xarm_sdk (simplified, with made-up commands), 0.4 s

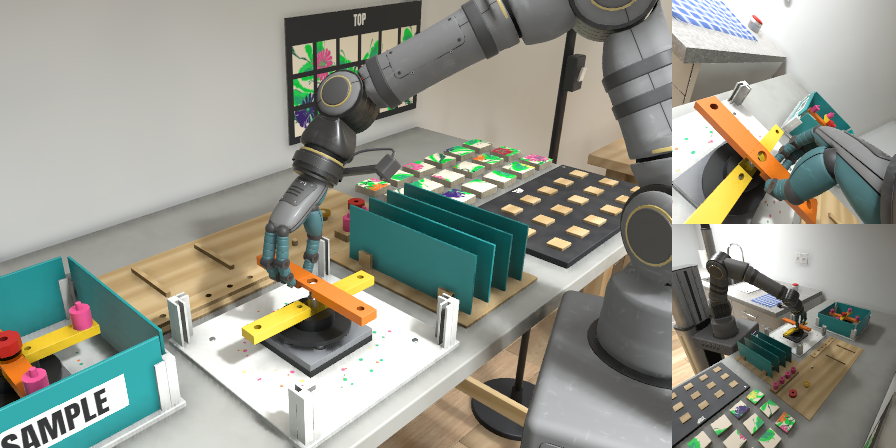R 469 123 87, -4 2 -100, 35 94 0, 19, tips 13 24 104, 20 55 105, 6 55 105. Base. Camera 133 714 478, 39 -81 -43, -90 -43 0
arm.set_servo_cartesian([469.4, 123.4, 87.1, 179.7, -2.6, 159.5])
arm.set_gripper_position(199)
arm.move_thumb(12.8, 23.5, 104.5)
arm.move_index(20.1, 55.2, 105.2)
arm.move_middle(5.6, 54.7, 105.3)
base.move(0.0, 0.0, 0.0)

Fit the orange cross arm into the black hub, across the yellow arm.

arm.set_servo_cartesian([469.2, 123.6, 65.9, 179.9, -2.5, 159.6])
arm.set_gripper_position(43)
arm.move_thumb(14.5, 40.0, 99.3)
arm.move_index(19.1, 48.1, 103.3)
arm.move_middle(5.1, 45.3, 101.9)
base.move(0.0, -0.1, 0.0)
